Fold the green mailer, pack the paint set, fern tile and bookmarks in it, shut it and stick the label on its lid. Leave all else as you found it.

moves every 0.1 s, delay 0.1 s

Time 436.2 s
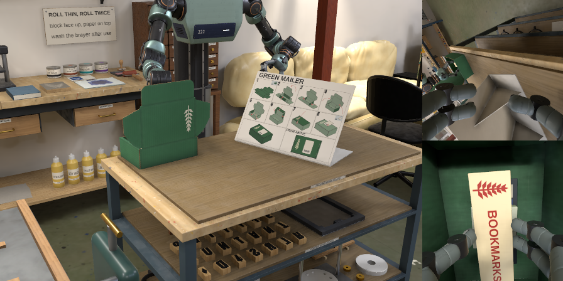C519 R454642646495600497443500582040t500473645i512529647m488530646e440581726 L567609773448558437572570505034t500526629i512475630m488475630e589588888

hold
Rt500509498i500490498m500496500
Rt500503499i500496499m500499500
Rt500499500i500501500m500501500
Rt500498500i500502500m500502500
Rt500497500i500503500m500504500
Rt500496500i500504500m500505500
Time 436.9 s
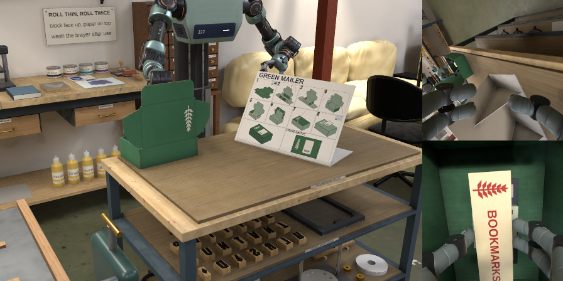C519 R454642646495600497442500582044t500470646i512531647m488531646e440581726 L567609773448558437572570506034t500526629i512475630m488475630e589588888

Rt500493500i500505500m500508501
R499499501i500503500m500505501
Rm500500501
Rt500499500m500498500
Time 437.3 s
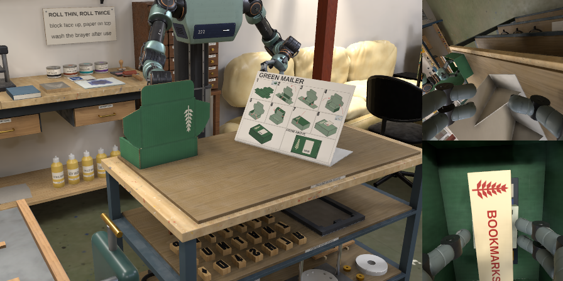C519 R454642646495600497443500582056t500464646i512535647m488538647e440581726 L567609773448558437572570506034t500526629i512475630m488475630e589588888

R499497501
R499489501
R500480501
R500471501
R500466501
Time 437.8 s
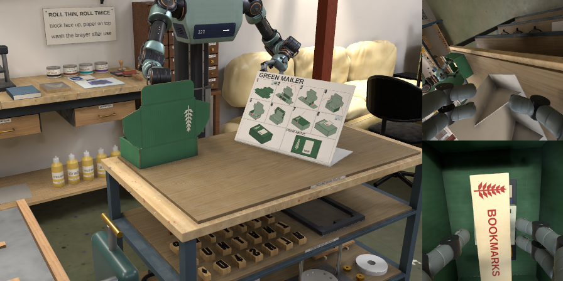C519 R454639646495600497442500582055t500463646i512535647m488536647e439581726 L567609773448558437572570506034t500526629i512475630m488475630e589588888

R499464501
R499467501
R500479501
R500492501
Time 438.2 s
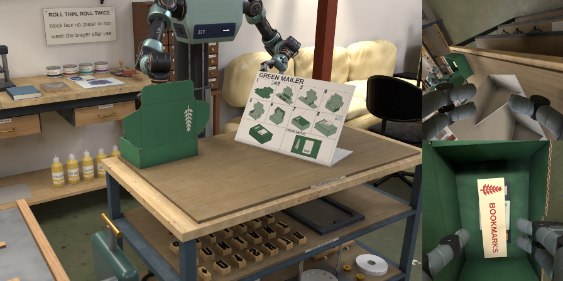C519 R454625646495600497442500582055t500463646i512535647m488536647e437579724 L567609773448558437572570505034t500526629i512475630m488475630e589588888

hold
hold
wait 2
Lt500506506i500494506m500494506
Lt500519514i500479514m500480514
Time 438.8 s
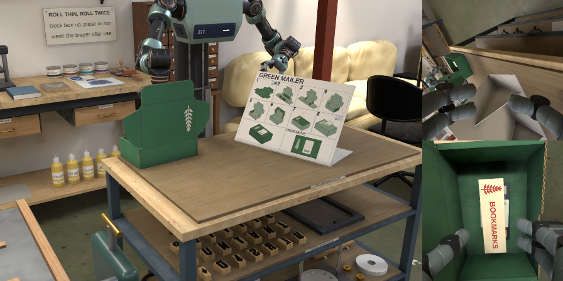C519 R454623646495600497443500582055t500463646i512535647m488536647e437578724 L567609773448558437572570506034t500526629i512475630m488475630e589588888

Lt500537516i500463516m500463516
Lt500536510i500460509m500460509
Lt500529502
Li500487499m500487499
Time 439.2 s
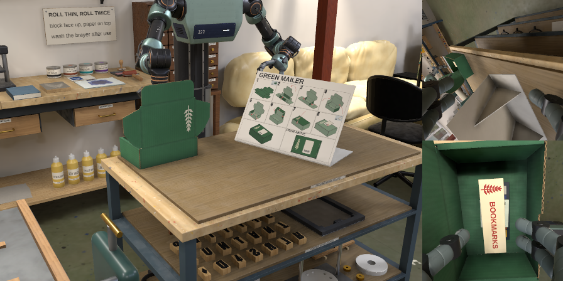C519 R454623646495600497443500582055t500463646i512535647m488536647e437578724 L567609773448558437572570506104t500560647i512439648m488439648e589588888

Lm500496499
Li500499500
R501498503500500499500
R506496512501498492500
R511493521502497485500
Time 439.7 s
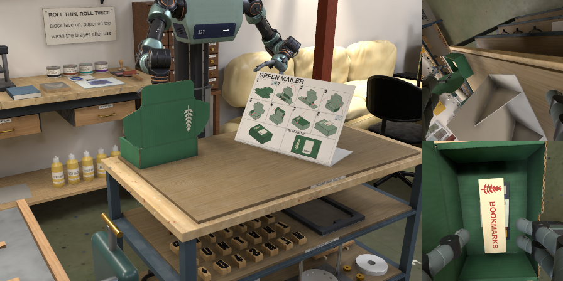C519 R454623646496600497442500582055t500463646i512535647m488536647e437578724 L567609773448558437572570506126t500575646i512426647m488426646e589588888

R514491527503496481500
R515491528504495481500
R515491527504495481500
R517491527504495480500
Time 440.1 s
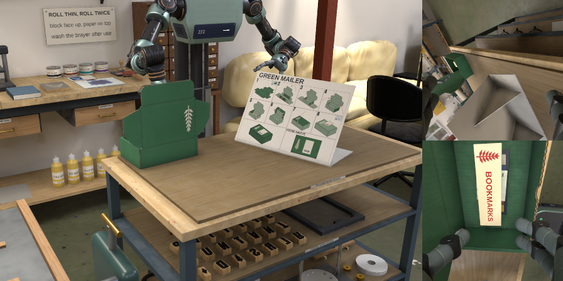C519 R460620656519598501439511579055t500463646i512535647m488536647e425581729 L567609773448558437572570505126t500575646i512426647m488426646e589588888

R517491527504496480500
R516492528504496480500
R515492527504496480500
R515492527503495480500
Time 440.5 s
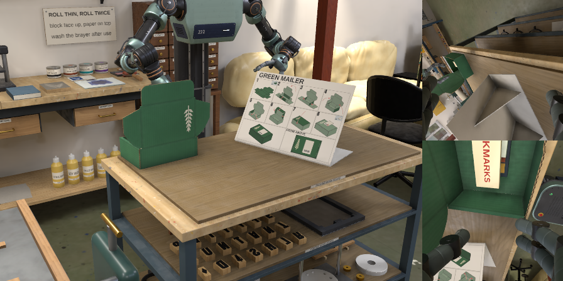C519 R468617667545589508439523576055t500463646i512535647m488536647e413580735 L567609773448558437572570506126t500575646i512426647m488426646e589588888

R516492527503495481500
R516492527504496481500
R516492527504496480500
R517492527503495480500
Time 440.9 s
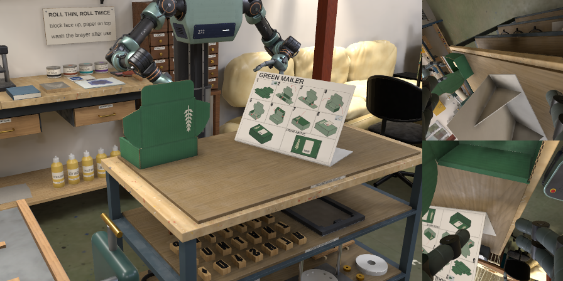C519 R475613678566573516442536573055t500463646i512535647m488536647e403578741 L567609773448558437572570505126t500575646i512426647m488426646e589588888

R517492527503495480500
R517492527504496481500
R516493527504496481500
R516493527503495481500
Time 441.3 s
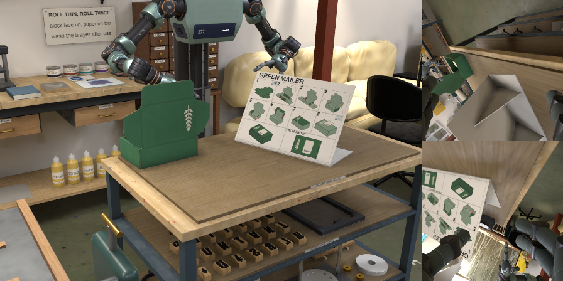C519 R483610689583551524450547572055t500463646i512535647m488536647e398579746 L567609773448558437572570506126t500575646i512426647m488426646e589588888

R517493527503495481500
R518493527503495480500
R518493527504495480500
R516494526503496482500
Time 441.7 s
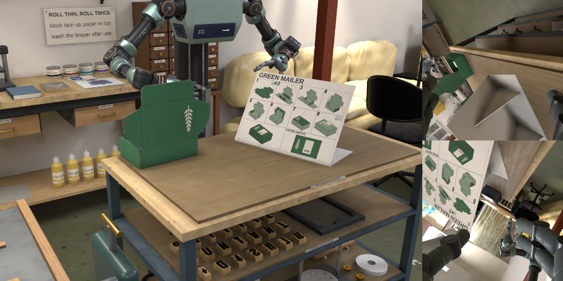C519 R490607700591526532459557572055t500463646i512535647m488536647e400584752 L567609773448558437572570506126t500575646i512426647m488426646e589588888

R510495517502498489500
R504497507501499496500
hold
hold
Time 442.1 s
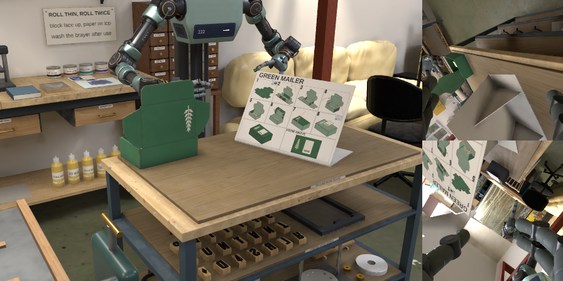C519 R495605707593509536467560572055t500463646i512535647m488536647e403590756 L567609773448558437572570505126t500575646i512426647m488426646e589588888

hold
hold
B500498500
B502493500
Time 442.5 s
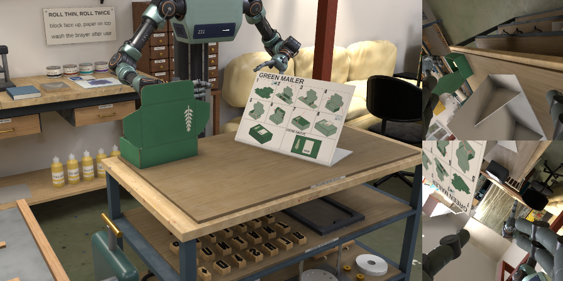C519 R495605707593509536466560572055t500463646i512535647m488536647e403590756 L567609773448558437572570506126t500575646i512426647m488426646e589588888

B504485501
B505477502
B507469502
B509462502
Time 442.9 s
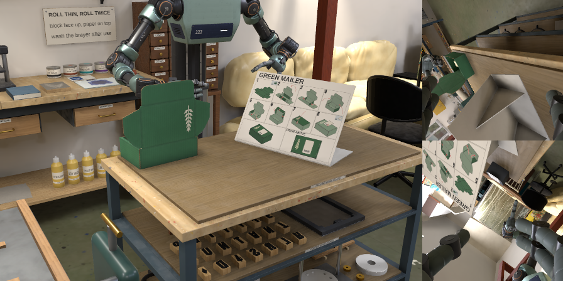C519 R491604703593509536466560572055t500463646i512535647m488536647e400590752 L563609769448558437571570506126t500575646i512426647m488426646e585588884

B510454503
B511449504
B513444504
B514439504
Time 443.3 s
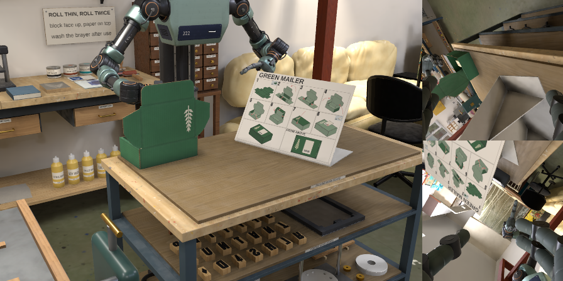C519 R477605689592509537465560572055t500463646i512535647m488536647e387590738 L549609755449558437571570506126t500575646i512426647m488426646e571588872

B515434504
B516432504
B517429504
R498500500 B516429505
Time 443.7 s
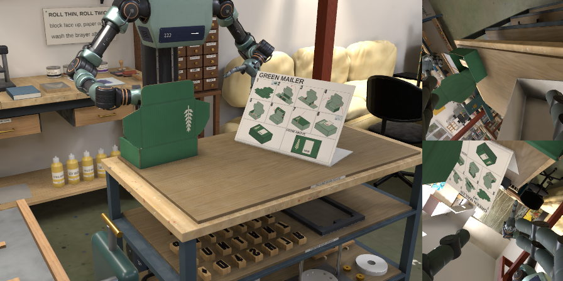C519 R458605668592509538465560571055t500463646i512535647m488536647e368590718 L529609736450558436571570507126t500575646i512426647m488426646e551588853

B516427505
B516428505
B516431504
B516432504
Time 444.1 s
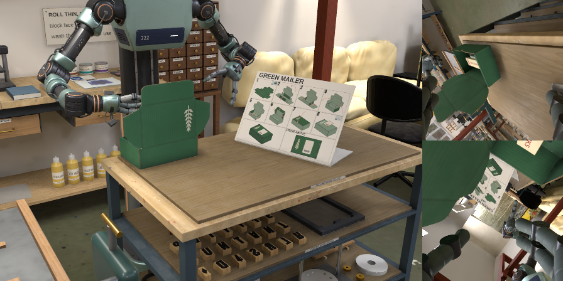C519 R438605646592509539464560571055t500463646i512535647m488536647e348590695 L508609715451558435571570508126t500575646i512426647m488426646e528588833

B515434504
B514439504
B513445504
B512450503
